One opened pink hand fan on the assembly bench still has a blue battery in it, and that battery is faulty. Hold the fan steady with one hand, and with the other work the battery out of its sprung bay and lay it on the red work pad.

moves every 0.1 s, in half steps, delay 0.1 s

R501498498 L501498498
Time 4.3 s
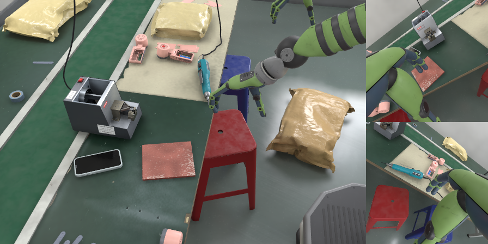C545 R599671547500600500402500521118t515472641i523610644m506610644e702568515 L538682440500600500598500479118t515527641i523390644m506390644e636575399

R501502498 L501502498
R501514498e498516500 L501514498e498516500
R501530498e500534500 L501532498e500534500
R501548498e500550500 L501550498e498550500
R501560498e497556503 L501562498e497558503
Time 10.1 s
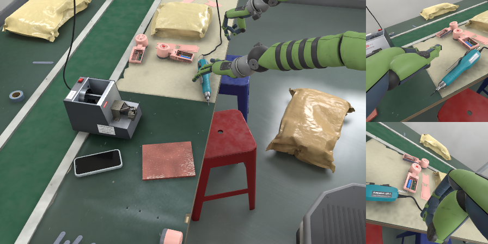C545 R541702572484598509411482541000t522548591i515542644m506534581e655612528 L530704499502594534593510465022t578398599i532366635m506356643e618619409

R375530553507516513500 L486508629525512502500
R377538553508516515500 L484516629527512502500
R379544552508516515500 L484522627527510502500
R392546545507514513500 L485528615525510500500
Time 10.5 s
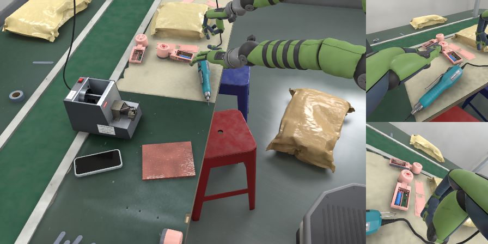C545 R521707582479597513416475548000t522548591i515542644m506534581e637625527 L528706521505589546591515460022t578398599i532366635m506356643e609632417

R409546539507512511500 L489530597521508501500
R432540527506508509500 L491528572516506500500
R451534520504506507500 L496524552513504501500
R470522511503504505500 L497516532
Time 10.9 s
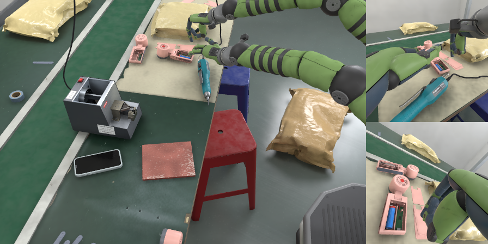C545 R504715589475595518421469553000t522548591i515542644m506534581e623642527 L526710539507583555588520458022t578398599i532366635m506356643e603649424

hold
hold
hold
hold
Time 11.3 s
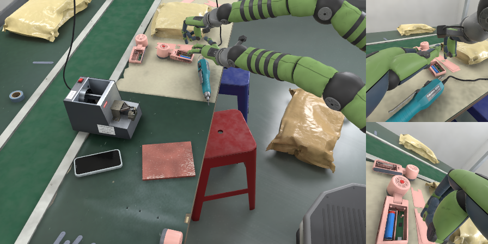C545 R500718590473594519423467554000t522548591i515542644m506534581e619648526 L525712543508581558588522458022t578398599i532366635m506356643e602654426

hold
hold
R503494497 L503496497
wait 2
L503496497
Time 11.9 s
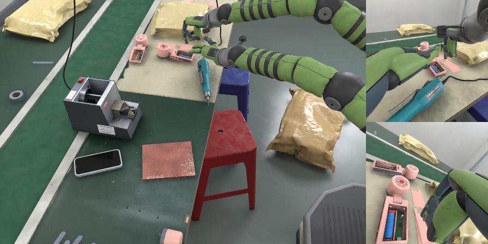C545 R500718591473594519423467554000t522548591i515542644m506534581e619648526 L525712544508581558588522458022t578398599i532366635m506356643e602654426

R501496496
hold
hold
R495512495 L500500500
R488526493 L499502504500502502500
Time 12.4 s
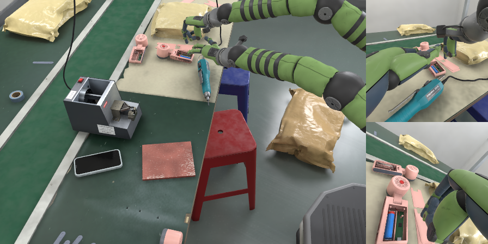C545 R500718590473594519423467554000t522548591i515542644m506534581e619648526 L525712543508581558588522458022t578398599i532366635m506356643e602654426

R484542492 L498508509501502504500
R484544492 L498514511499502506500
R487540491 L497518511
R491528488 L497518511499502506500
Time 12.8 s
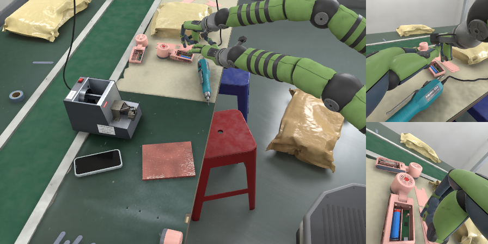C545 R498724589473594519423467554000t522548591i515542644m506534581e616652526 L525714545507581558587523457022t578398600i532366635m506356643e602656427

R493516481 L496520509499502506500
R496506474 L498520509498502507500
R497502470 L498520507498502507500t500499500
R499498469 L498520507498502507500
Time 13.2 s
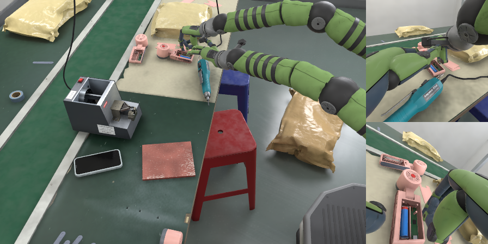C545 R496728587473594519423467554000t522548591i515542644m506534581e614654524 L524717547505582557586526456022t579398600i532366635m506356643e602661429

R499498471 L499522504499500506500
R500496475 L499522504499500506500
R502494483 L499522504499502506500
R503488489 L499522506499502506500
